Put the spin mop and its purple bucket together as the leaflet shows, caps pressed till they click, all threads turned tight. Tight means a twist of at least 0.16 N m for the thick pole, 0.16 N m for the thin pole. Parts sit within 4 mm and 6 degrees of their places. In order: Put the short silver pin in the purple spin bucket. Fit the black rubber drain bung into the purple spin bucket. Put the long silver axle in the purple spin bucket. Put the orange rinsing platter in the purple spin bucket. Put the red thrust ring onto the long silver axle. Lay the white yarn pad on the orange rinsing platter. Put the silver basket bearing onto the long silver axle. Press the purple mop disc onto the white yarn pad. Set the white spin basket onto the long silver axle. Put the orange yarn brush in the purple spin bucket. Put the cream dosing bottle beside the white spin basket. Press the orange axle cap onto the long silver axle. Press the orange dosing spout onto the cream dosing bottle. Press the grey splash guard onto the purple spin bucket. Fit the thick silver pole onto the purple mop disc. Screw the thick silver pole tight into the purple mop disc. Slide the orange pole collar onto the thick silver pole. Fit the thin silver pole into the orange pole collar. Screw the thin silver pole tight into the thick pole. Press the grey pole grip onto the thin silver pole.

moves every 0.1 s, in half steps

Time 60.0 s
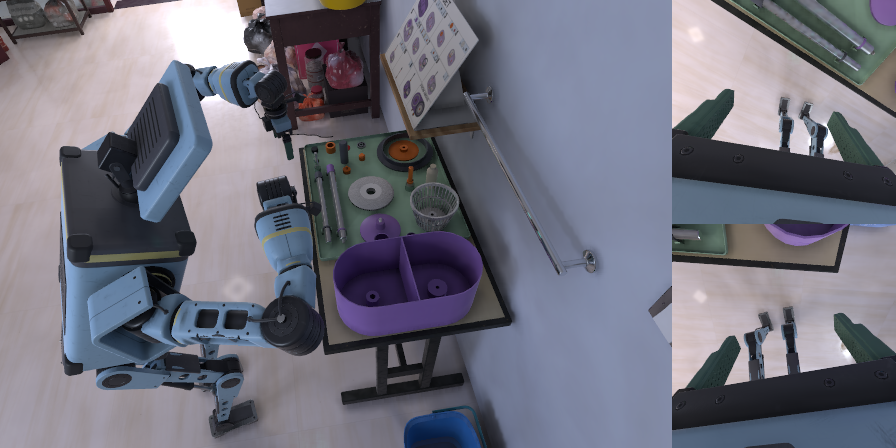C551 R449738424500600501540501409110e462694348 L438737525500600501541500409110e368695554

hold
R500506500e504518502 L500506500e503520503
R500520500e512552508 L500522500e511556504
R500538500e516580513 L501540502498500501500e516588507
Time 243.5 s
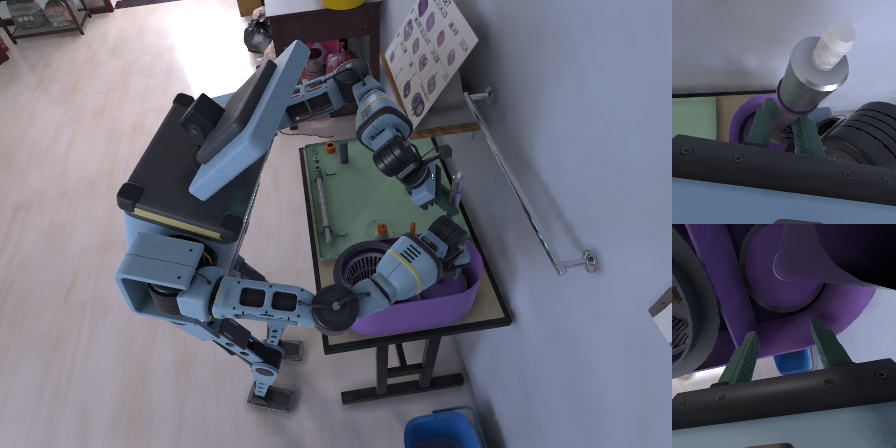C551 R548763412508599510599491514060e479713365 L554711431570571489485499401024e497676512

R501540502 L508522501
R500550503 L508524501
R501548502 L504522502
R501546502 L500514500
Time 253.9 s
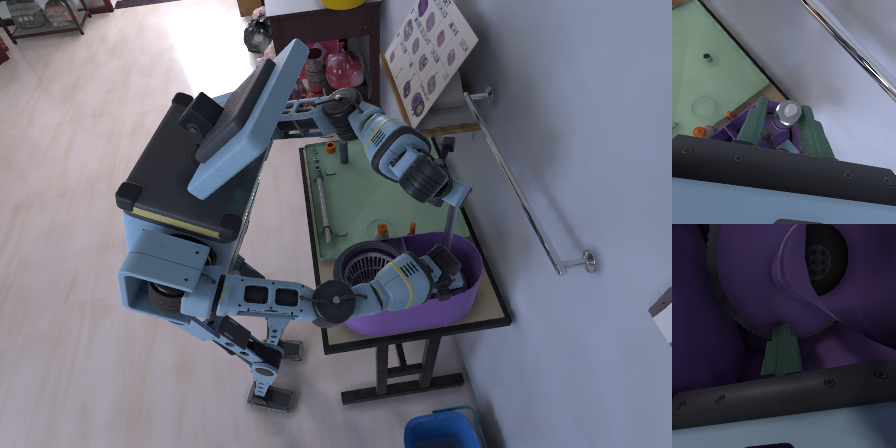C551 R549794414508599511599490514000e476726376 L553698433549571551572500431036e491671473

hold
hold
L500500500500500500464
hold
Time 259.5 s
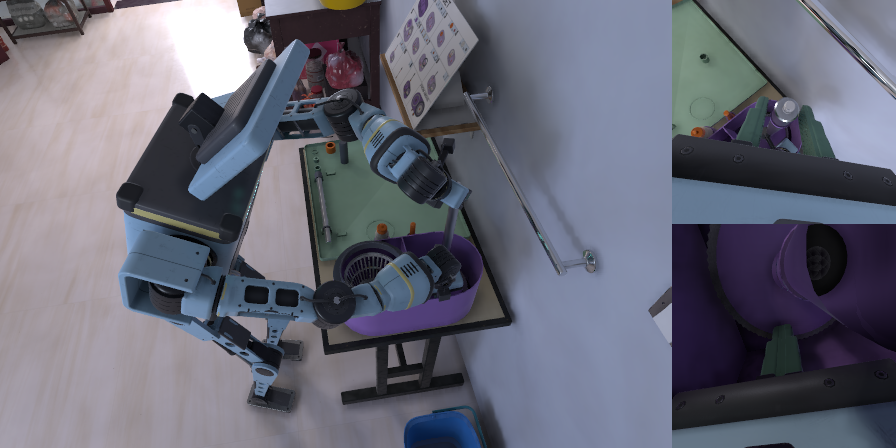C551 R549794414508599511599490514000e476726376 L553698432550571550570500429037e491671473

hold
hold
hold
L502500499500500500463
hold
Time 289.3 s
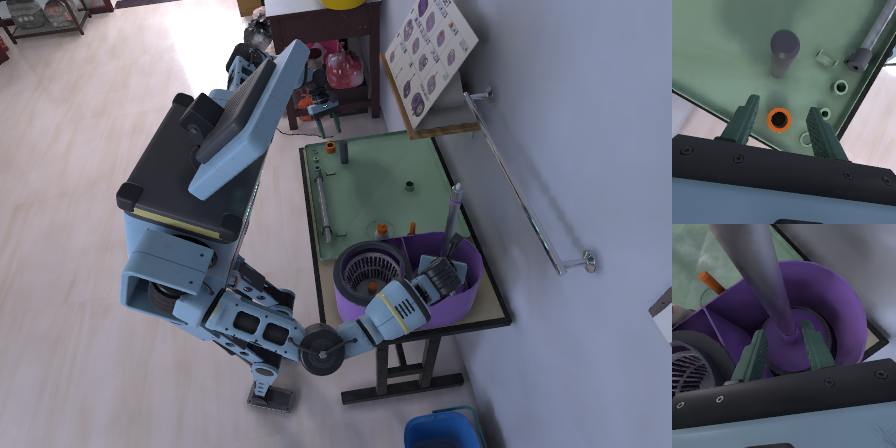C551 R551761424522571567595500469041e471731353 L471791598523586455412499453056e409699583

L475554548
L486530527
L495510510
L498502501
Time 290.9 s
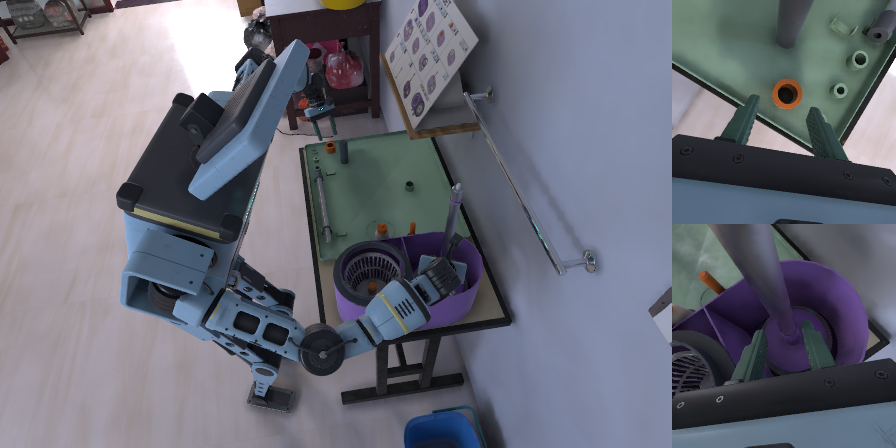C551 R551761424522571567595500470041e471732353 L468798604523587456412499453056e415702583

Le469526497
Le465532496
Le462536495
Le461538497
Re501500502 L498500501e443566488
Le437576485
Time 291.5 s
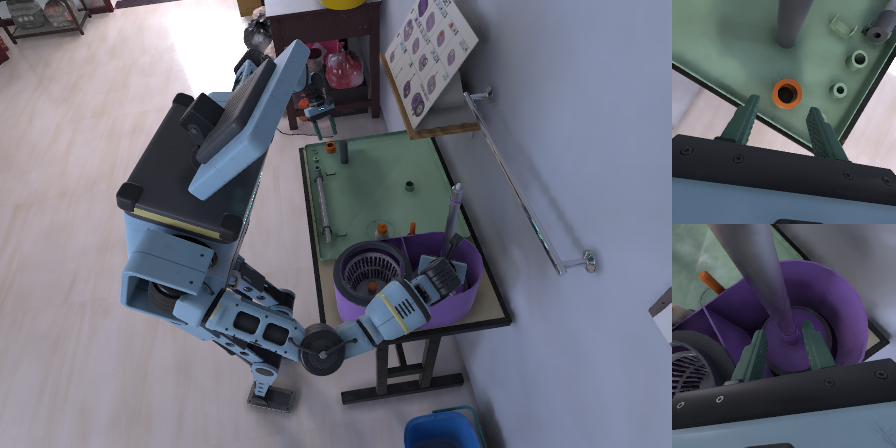C551 R551761424522571567595500469041e471732353 L468797605523587456412500453056e412704583

Le449576483
L504522489500498500500e471560485
L509540479e490542488
L511546475e496554485
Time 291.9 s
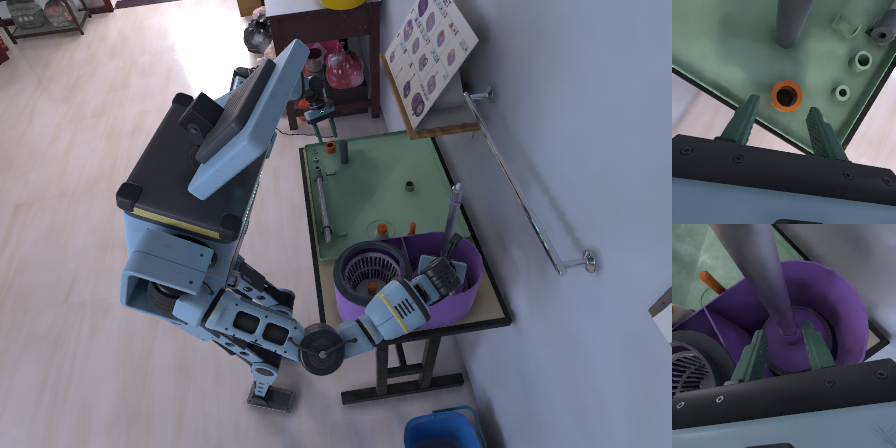C551 R551761424522571567595500470041e471732353 L468802602524587456412500452056e405717580

L509544477e491572476
L507532481e491562476
L504518489e497534487
hold
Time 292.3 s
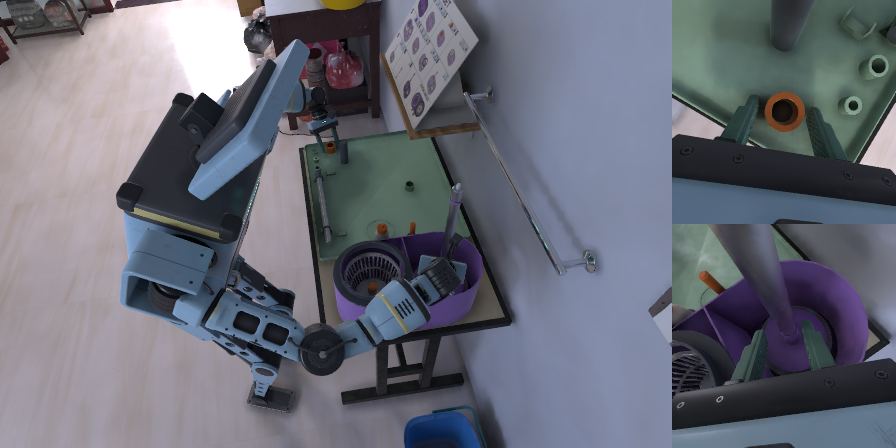C551 R551761424522571567595500469041e471732353 L470809598524586456412500453056e404729576

hold
L498500501500500500460
L498500501500500500460
L500500500500500500460
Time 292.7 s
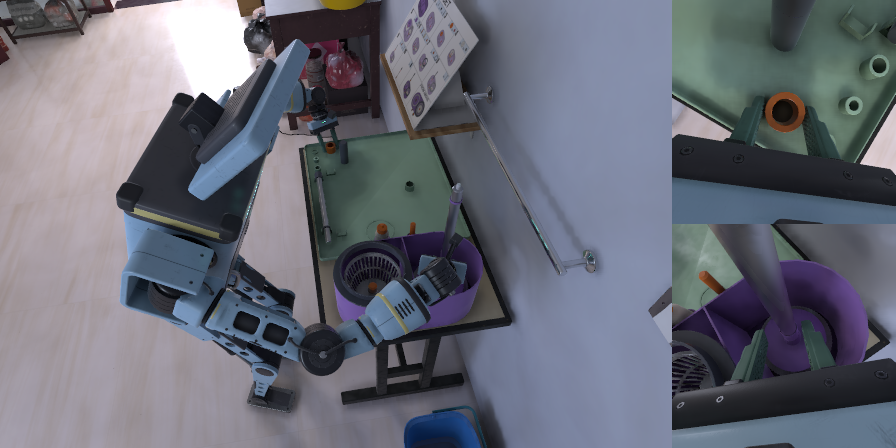C551 R551761424522571567595500469041e471732353 L470809598524586456412500453038e404729576

L500500500502500499462
hold
L500500500500500500500
hold
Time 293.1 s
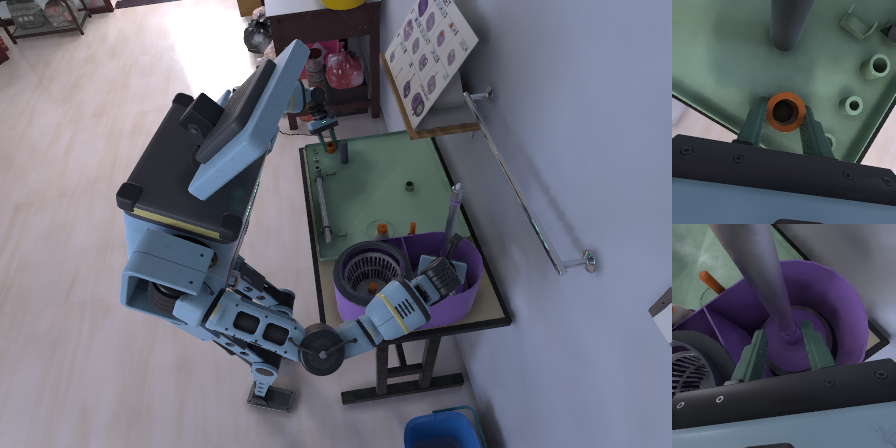C551 R551761424522571567595500469041e471732353 L470809598524587456412500453036e404729576

hold
L500494500
L502464499
L503430495
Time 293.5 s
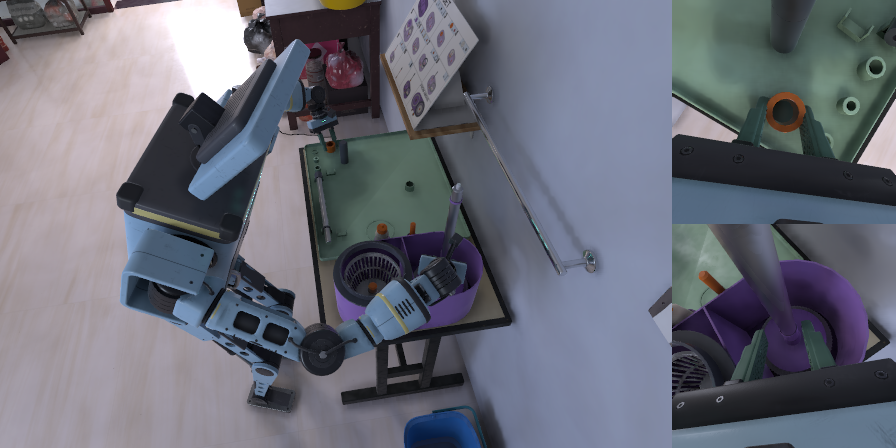C551 R551761424522571567595500470041e471732353 L470806598524587456412500452036e402728576

L507410484
L512402471
L519404458499502498500
L523410449
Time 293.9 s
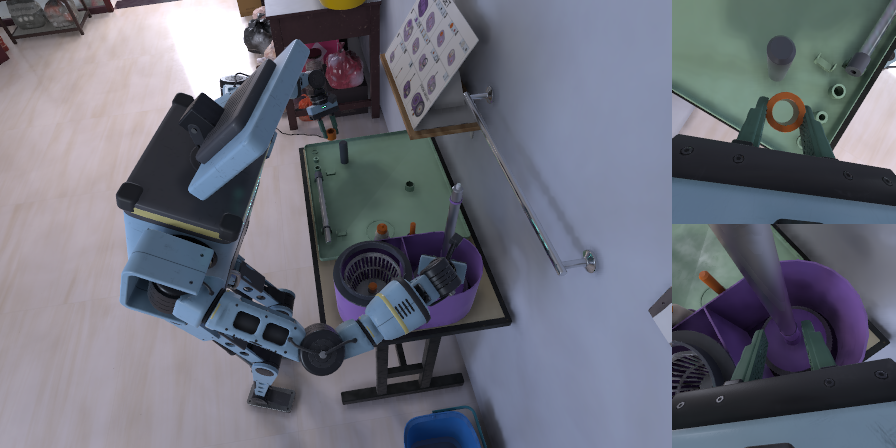C551 R551761424522571567595500470041e471732353 L473785593524587457412501453036e395719578

L528416443499502498500e483486499
L530420436500502500500e489490499
L533424430500502500500e497486503
R500500500 L533430428e507488505
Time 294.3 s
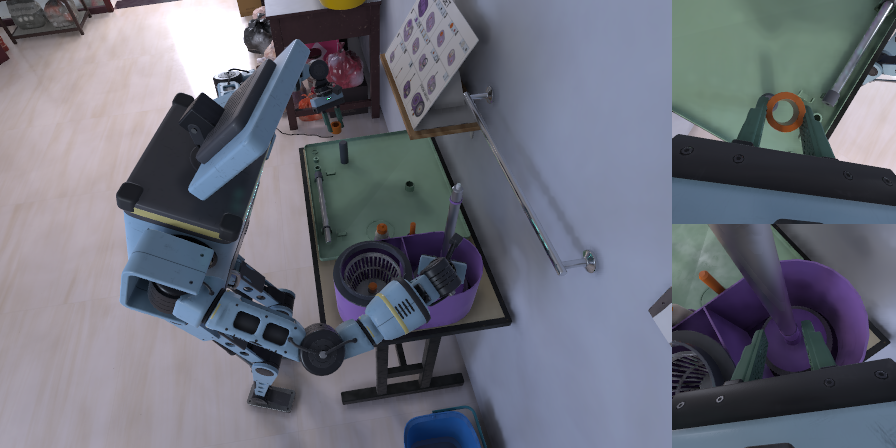C551 R551761424521571567595500470041e471732353 L479768579524587457411502454036e393716578

L536432425499502498500e514488507
L538436424e521488509
L538440421e526492509
L537440419499502498500
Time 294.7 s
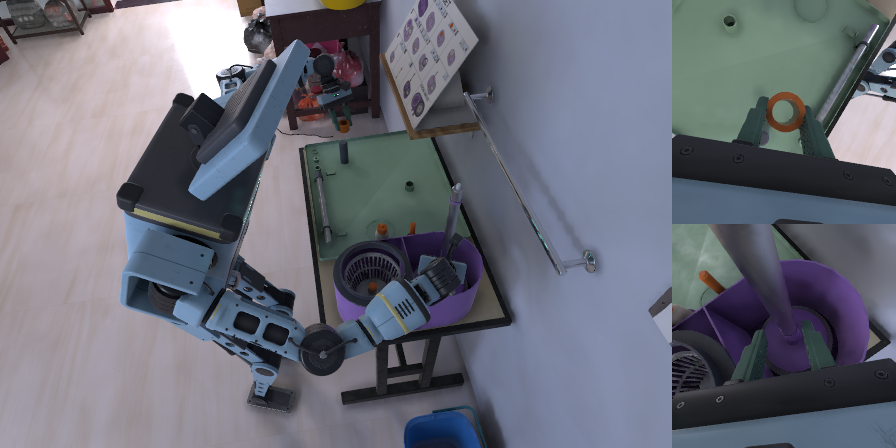C551 R551761424521571567595500469041e471732353 L487753562524587457411502454036e397713580

L540440420
L540442420
L540442420
L540442420
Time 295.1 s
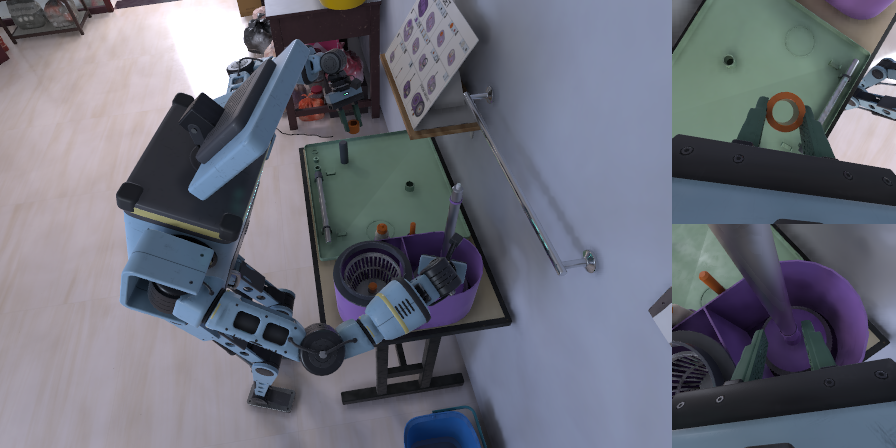C551 R551761424522571567595500470041e471732353 L495740545524587457411502455036e407708582

L541440418e569476507
L540440420
L539438422
L539438422
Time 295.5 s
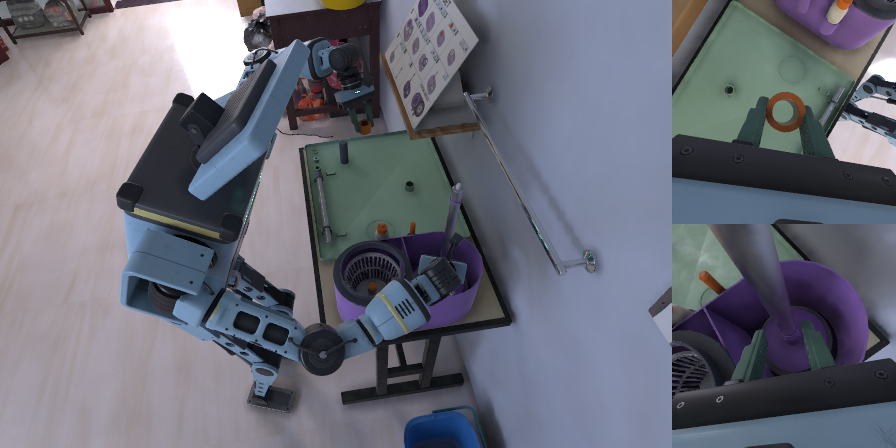C551 R551761424522571567595500469041e471732353 L504727528524587457411502455036e424701583

L539438422
L538438424
L539436422
L539438422
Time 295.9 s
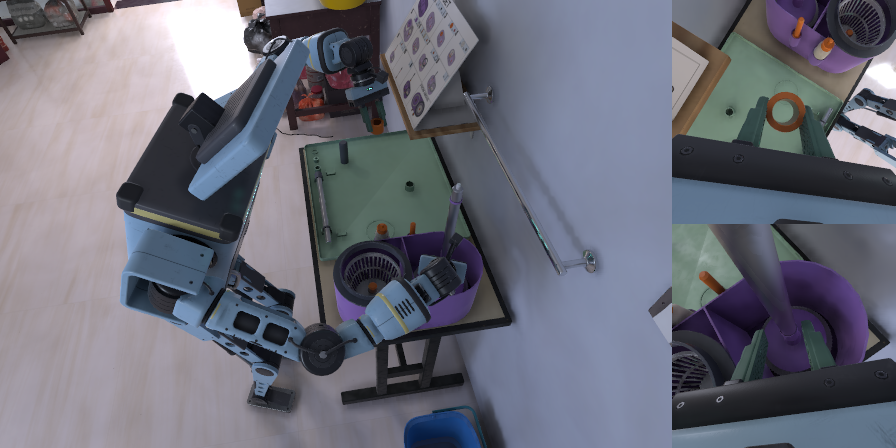C551 R551761424522571567595500469041e471732353 L512713511524587457411502455036e442691579

L540442420e574444464
L541442418
L541444418
L540448417498498501500
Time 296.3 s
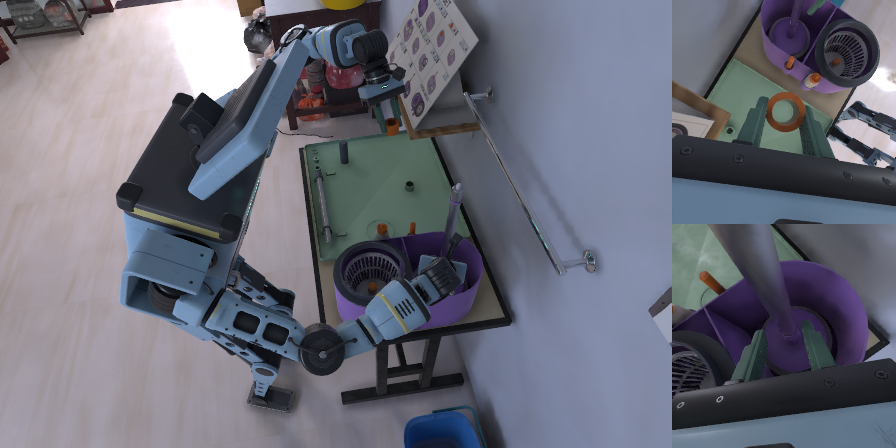C551 R551761424522571567595500469041e471732353 L521700493524587457411503455036e459679570

L541452416
L543456414e560452434
L545460410e556450427
L546464409499498498500
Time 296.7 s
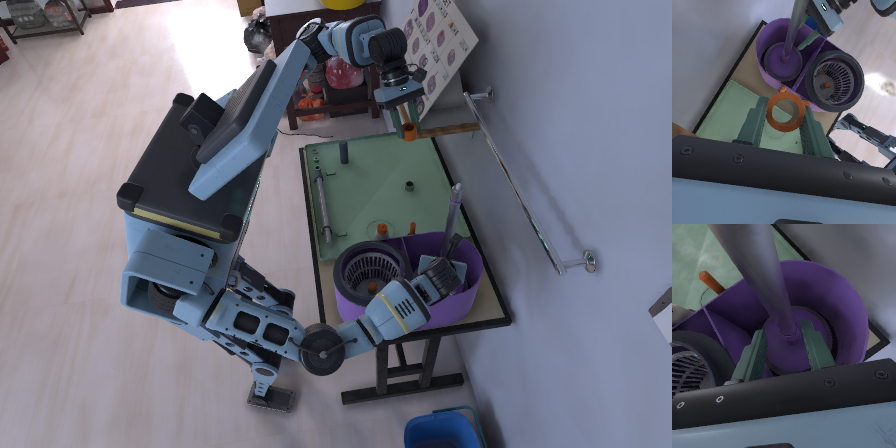C551 R551761424522571567595500469041e471732353 L531690474524587457411502454036e472668555

L546470409498498501500
L546476409498498501500
L546480406
L546482406497498500500e536476407
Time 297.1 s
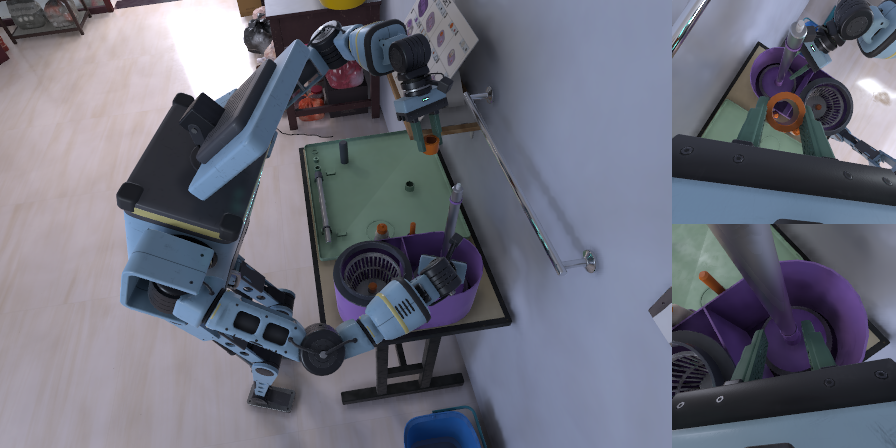C551 R551761424522571567595500469041e471732353 L541685454524587457412501453036e484662536

L548488405
L546494409
L540506420
L532510436
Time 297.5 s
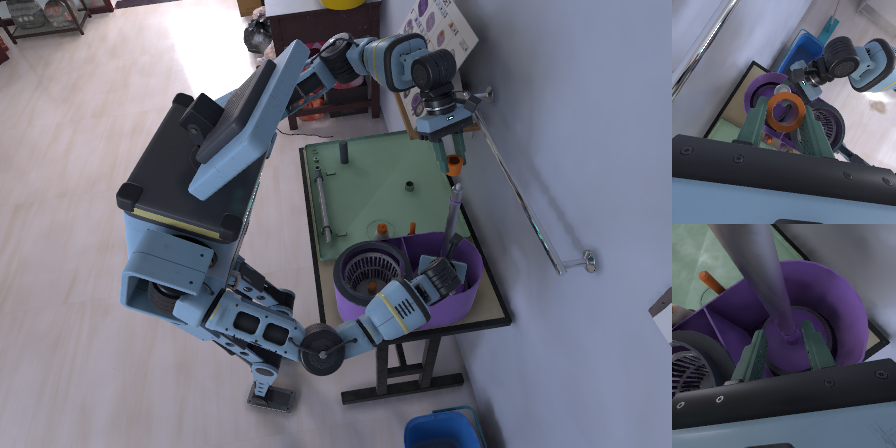C551 R551761424522571567595500469041e471732353 L550683434524587456412500453036e490660514

L519510466
hold
hold
hold
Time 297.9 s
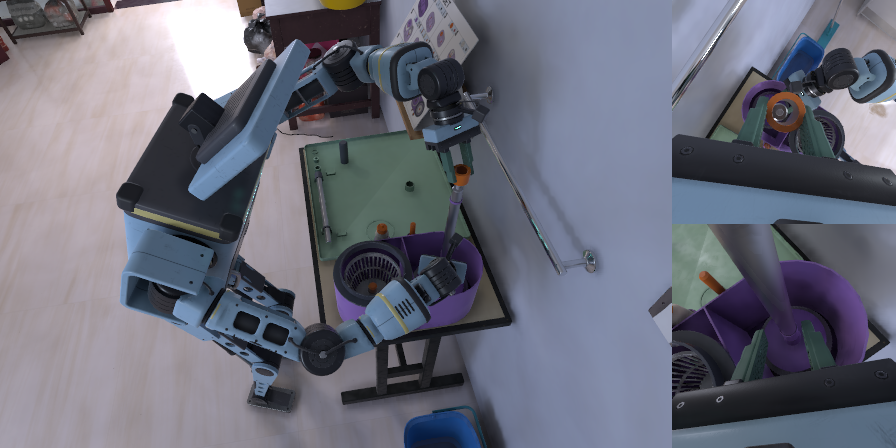C551 R551761424522571567595500470041e471732353 L553684430524586456412500452036e491661510

hold
L502500499
L500508500
L500524503
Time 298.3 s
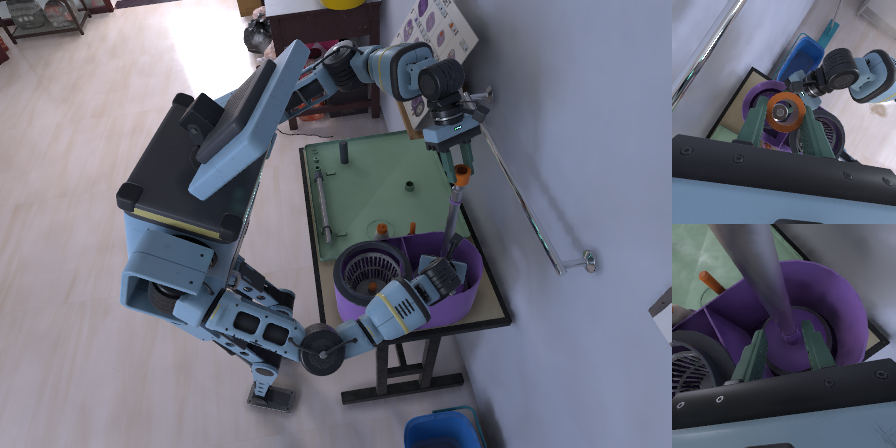C551 R551761424522571567595500469041e471732353 L553685430524586456412500452036e492661510

L501532504e502508514
L500532503
L500524500
L501522502
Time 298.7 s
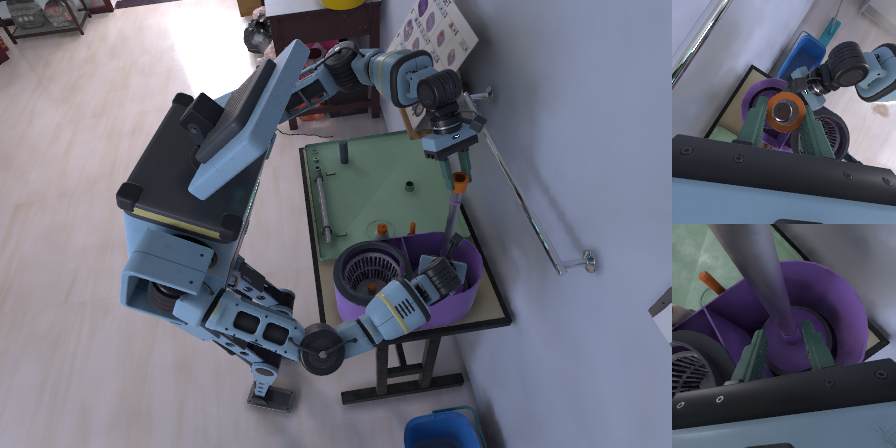C551 R551761424522571567595500469041e471732353 L553692430524586456412500452036e492664512

L500514500
hold
hold
hold
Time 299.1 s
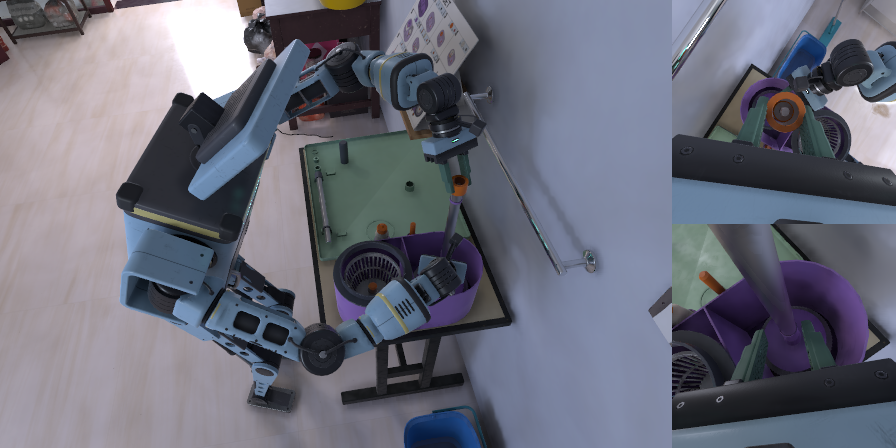C551 R551761424522571567595500469041e471732353 L553694430524586456412500452036e492664513

L500520500
L500536500
L500536500
L500524500
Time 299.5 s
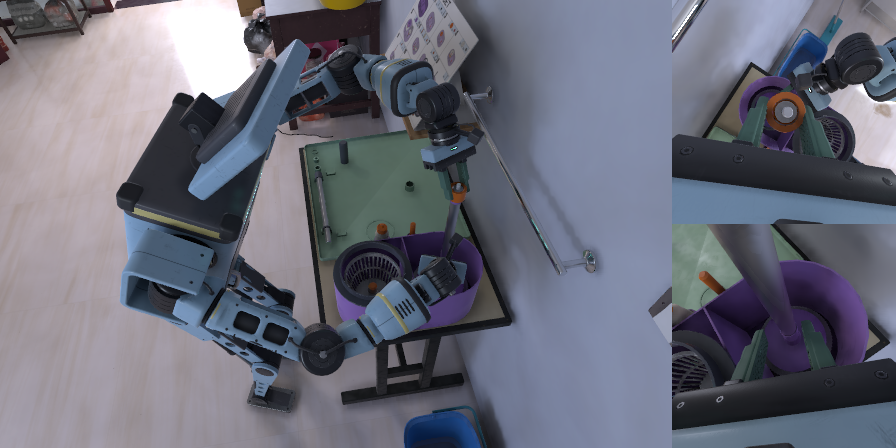C551 R551761424522571567595500469041e471732353 L553700430524586456412500452036e493667514

L500512500
hold
hold
R507518518 L502502499500500500516
R513534534503500500500 L500498503
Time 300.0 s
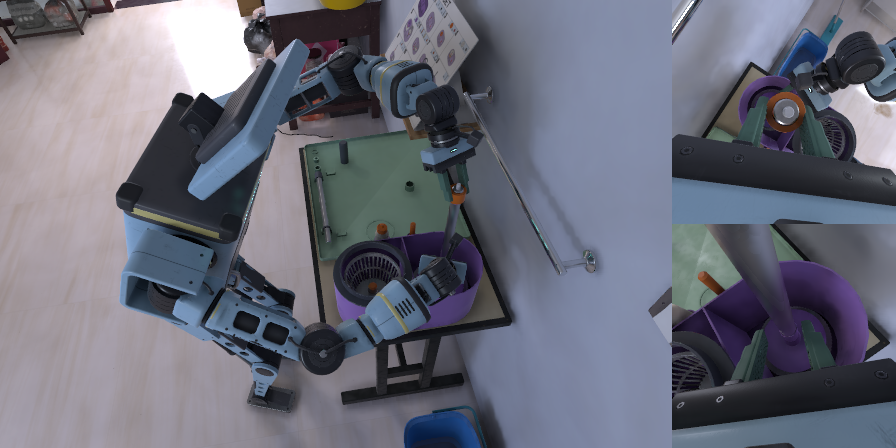C551 R551762425522571567595500469041e471732355 L553701430524586456412500452042e494668515

R511534532 L493472516e491480511
R508522522500500500460 L480444535
R503510510 L462448558
R500502503 L451472578500500500483
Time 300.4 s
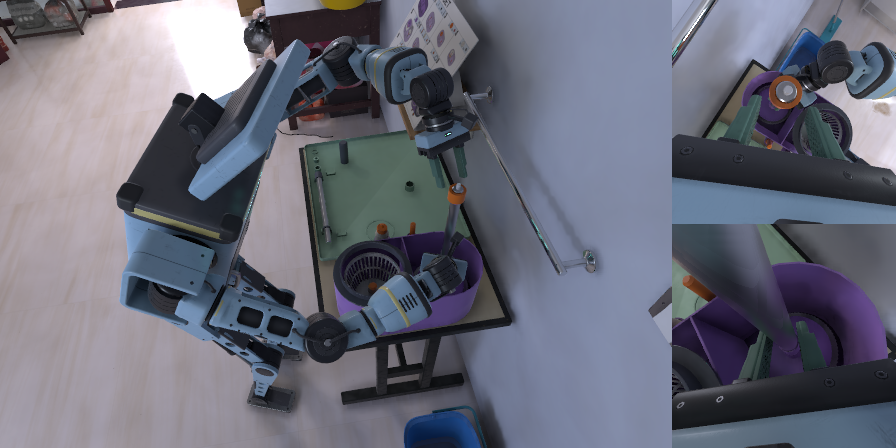C551 R553767431521570568595500470025e472733361 L548692437524586456412501452052e490664522

L447492589
L445510590501500502500e459508594
L446526588505502503500e459512584
L445542583511506504500e461520575
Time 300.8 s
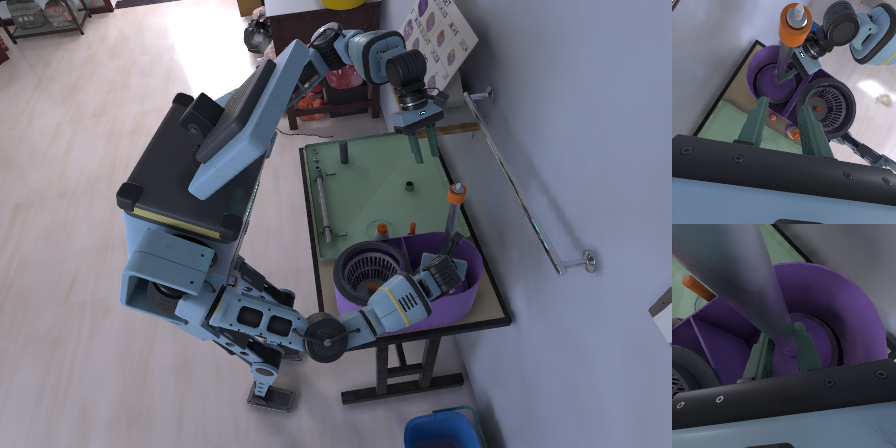C551 R553767431521570568595500470024e472733360 L537694457524587457412501452035e481665542

L448556581516510507500e466524562
L451564578521512509500e470524551
R500498500 L453572574523512509500e474524543
R500496500 L454576570523512509500e475526539
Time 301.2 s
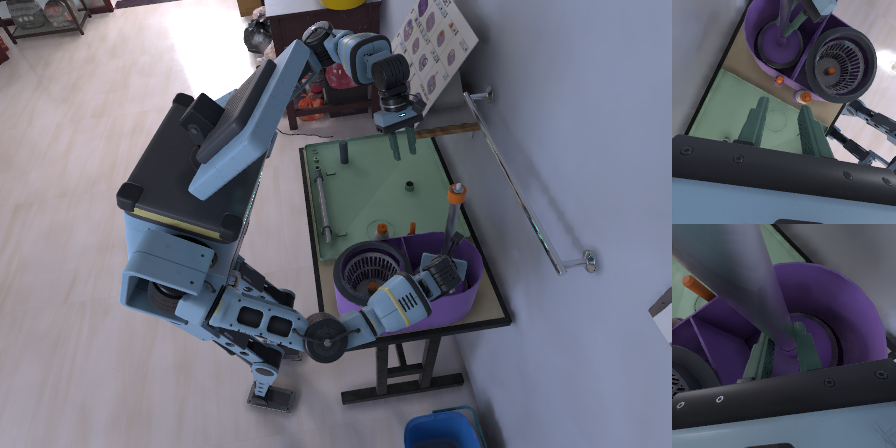C551 R553767431521570568595500470024e472733360 L526707474517593468409502460035e474671554

L456576569523512509500e477526535
R498496501 L457580567523512509500e477526532
R496496501 L458580565523510509500
L458580565525508508500
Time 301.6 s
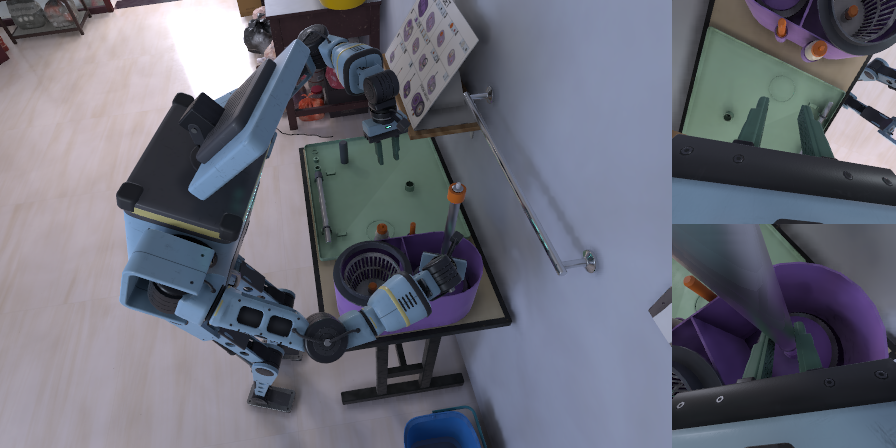C551 R553767431521571567595500470024e472733360 L516725488508598483405502468035e469677562

R499500498 L459580563525508508500
R500502500 L459582563525508511500
R500502500 L459582563525508511500
L461582562525506508500e487522516
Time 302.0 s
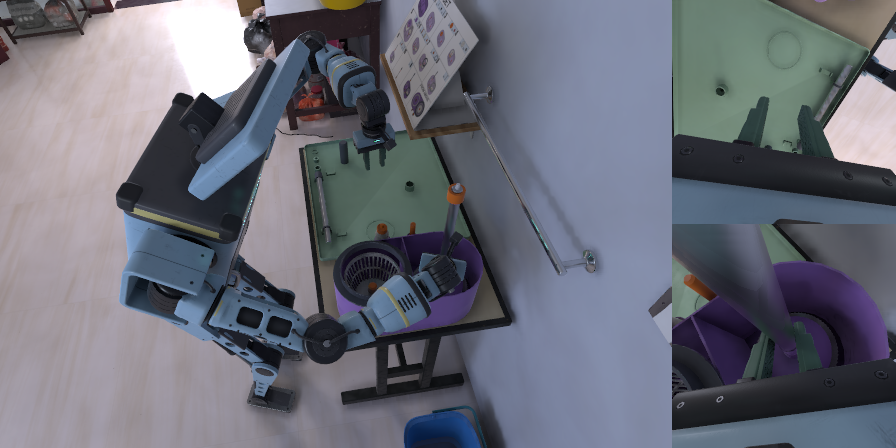C551 R553767431521571568595500470024e472733360 L507743502501600501403501474035e466684566

L461580562525506508500e486518514
L459578563525506508500
L456578563528506508500
L455576561528506508500
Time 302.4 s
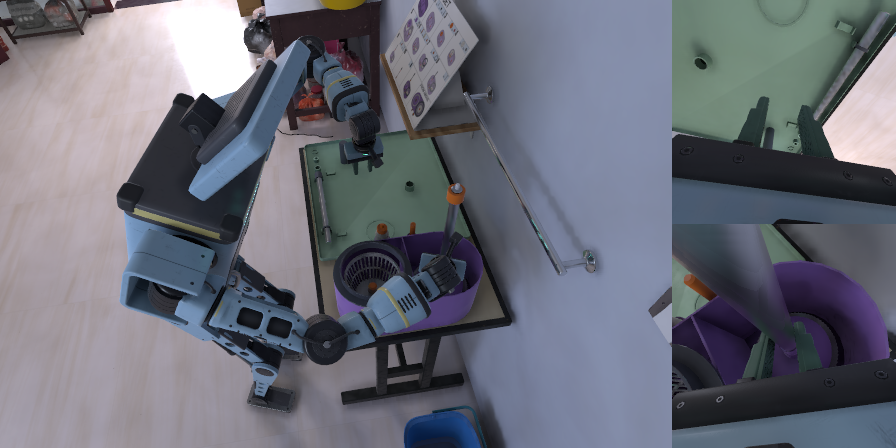C551 R553767430521570568595500470024e472734360 L498760516496598521402500479035e463689569

L451574560526506507500
L444572560528504505500
L438566560528504505500e490538506
L436562557528504505500e488542507
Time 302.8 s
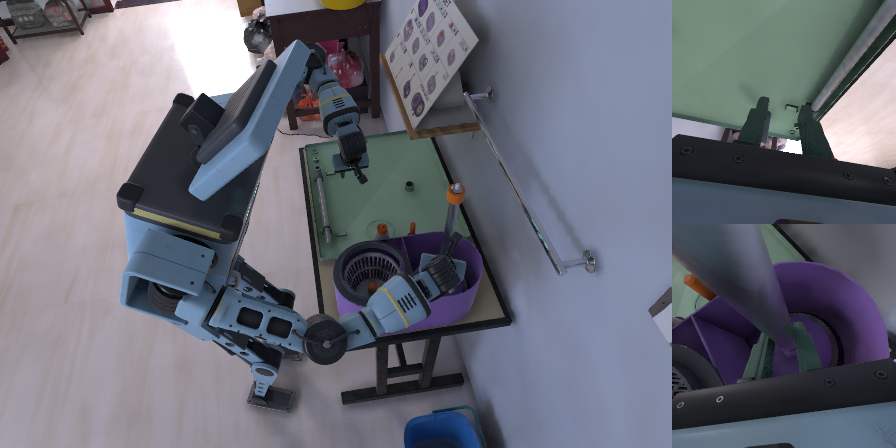C551 R553767430521570568595500470024e472733360 L486776529492591541402499482035e461696571

L430560556528504505500e488542505
L427554553528504505500e491538502
L424550553529504504500e493540501
L425550550529504504500e496544498
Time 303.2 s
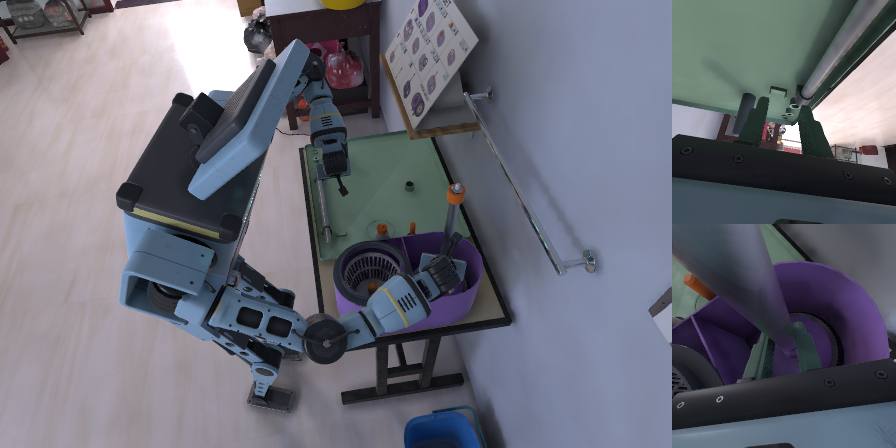C551 R553767430521570568595500470024e472733360 L470788541491580560401499485035e458705572

L433544541524504503500e493542498
L448536531517504501500e493534498
L470522517508502501500
hold
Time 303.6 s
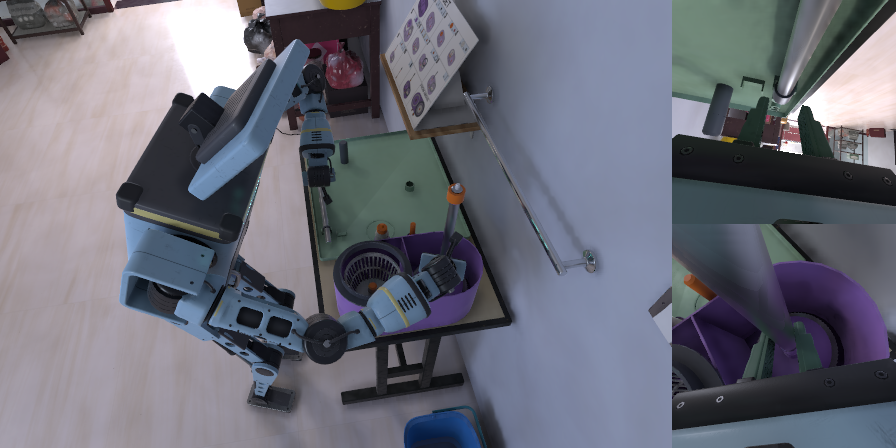C551 R552767431521570568595500470024e472733360 L459796548491571570401500488035e457712572

hold
hold
L501530502500498500500
L501556504
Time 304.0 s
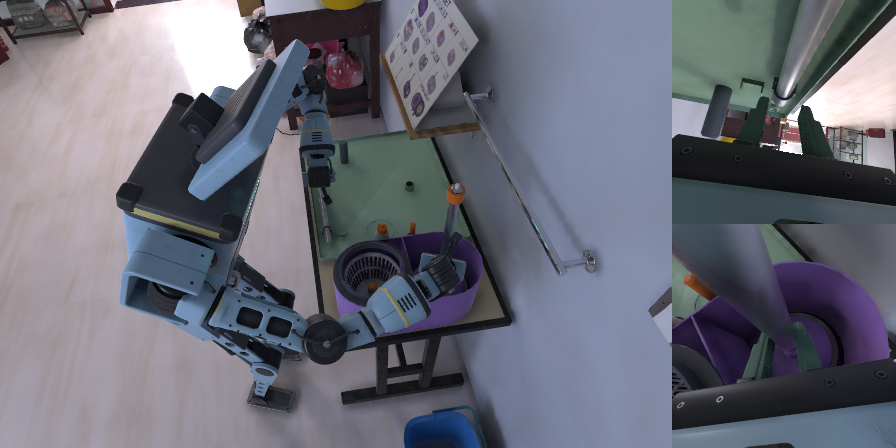C551 R552767430522570568595500470024e472733360 L459799548491571570401500487035e458713571

L503554503
L501536502e501524492
L500518500e494516500
hold
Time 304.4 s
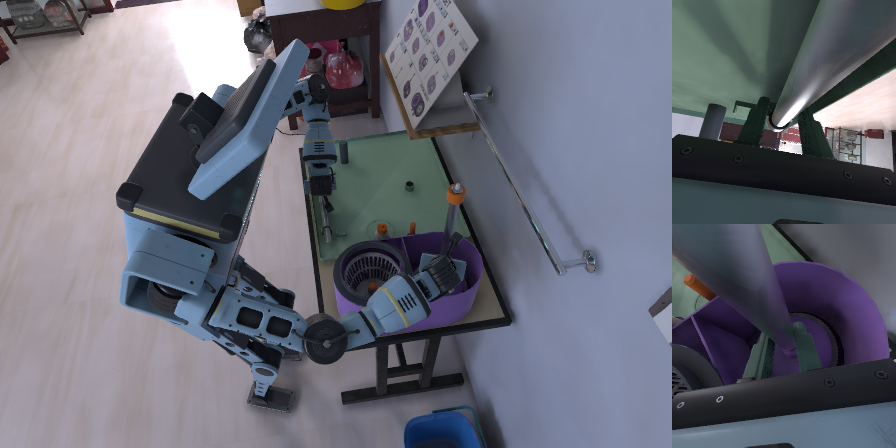C551 R553767430521570568595500470024e472733360 L459807549490571570401500487035e460718568

hold
L500498500500500500465
L500500500
hold
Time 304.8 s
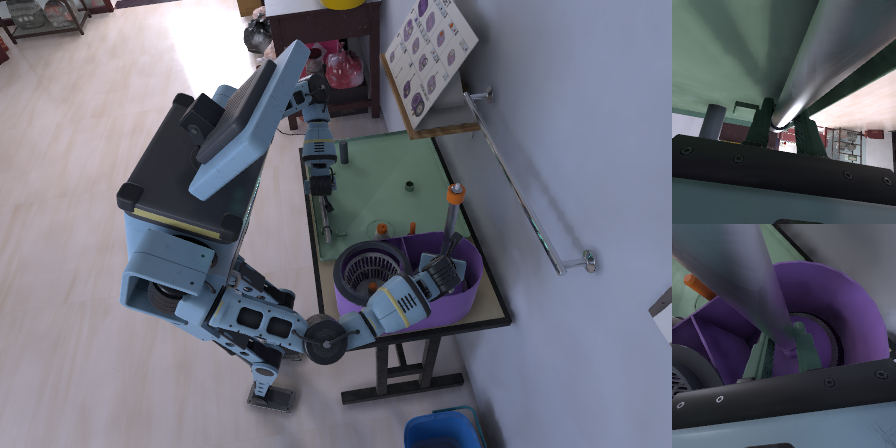C551 R553767430521570568595500470024e472733360 L459807549490571570401500487021e460718569

hold
hold
hold
L503466500499496498500
L510432499496492495500
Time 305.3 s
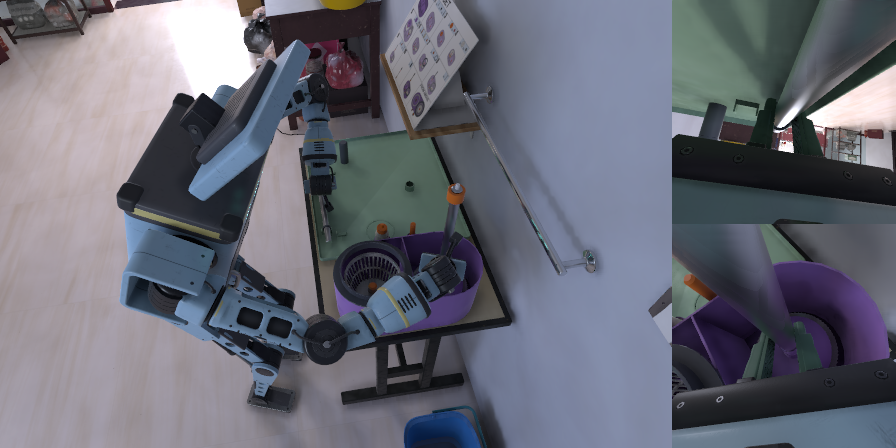C551 R553767430521570568595500470024e472733360 L460804549490571570401500486020e459717570

L527416495491484489500
L549414490487476485500
L565420481486474483500
L575428474486472480500
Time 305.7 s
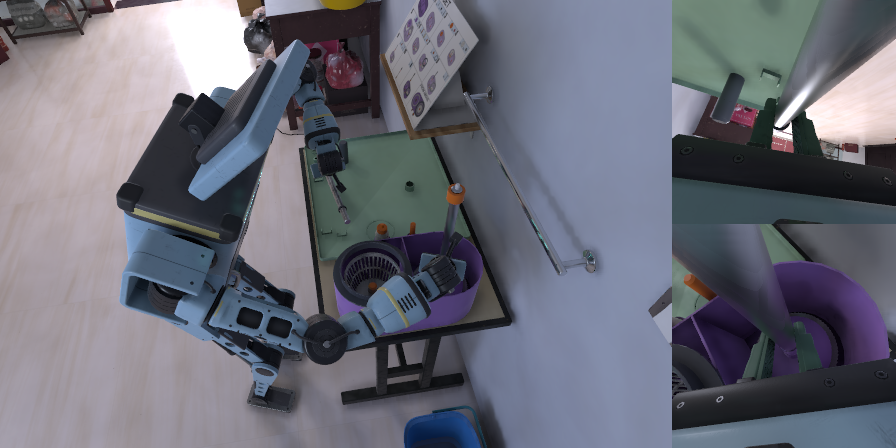C551 R553767430521570568595500470024e472733360 L469786546488578561405508470020e451707576

L578436466485472479500
L577438458485474479500
L574440448485476479500e534478484
L570440441486476478500
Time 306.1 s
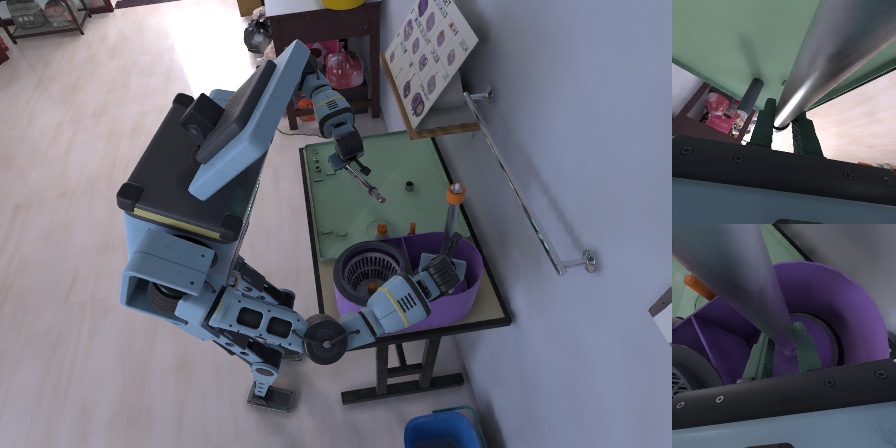C551 R553767431521570568595500470024e472733360 L485772537489586549415518450020e455702574

L565440435486476478500
L559440430485476476500
L557438428485476476500
L556436427487476475500
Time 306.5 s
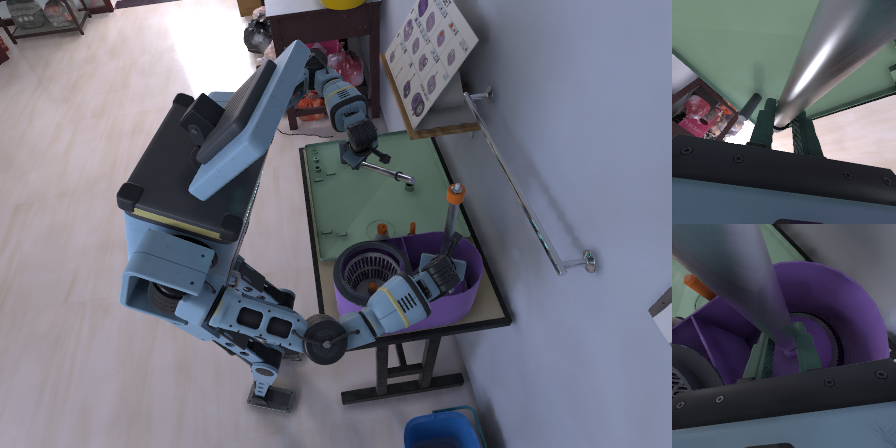C551 R553767431521570568595500470024e472734360 L499759522497592539430526433020e465699568

L553436426487476475500
L552434428487476475500
L551432431488476473500e543470458
L551428433489476475500e540464458
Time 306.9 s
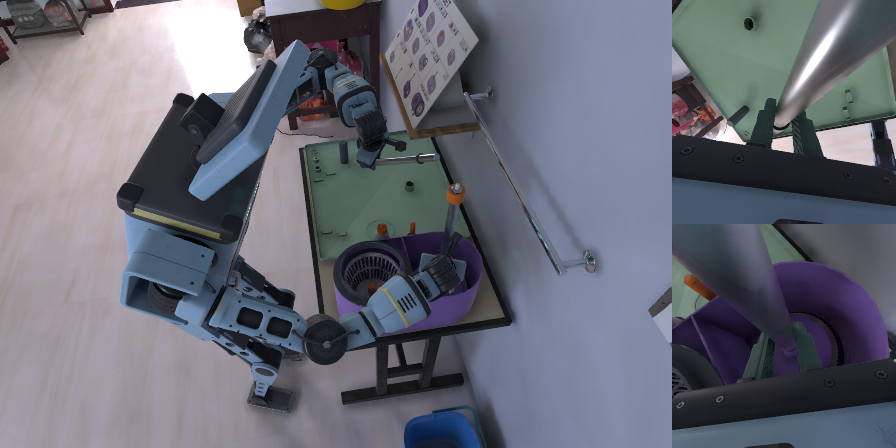C551 R553767431521570568595500470024e472733360 L510744506509595531449531419020e475693560

L552424438489476475500e536456456
L550422442490476472500e529446457
L549418446490476472500e524438457
L550416450491476474500e519436458
